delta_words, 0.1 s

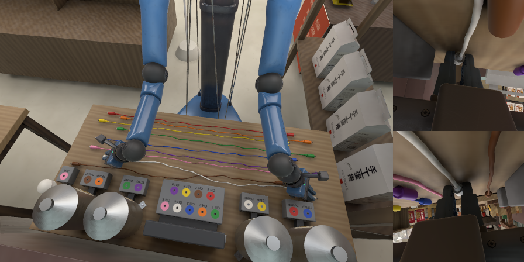R -381 722 276, -73 67 16, -22 0 -98, 12. L 409 722 120, 68 67 -30, 40 0 92, 12. Base. Camera 1541, -1 88 48, 100 2 0

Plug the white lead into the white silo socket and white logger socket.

R right 4 up 12 near 3 tipright 1 close 12 L up 14 away 1 ccw 1 tipleft 1 close 12 B500500500
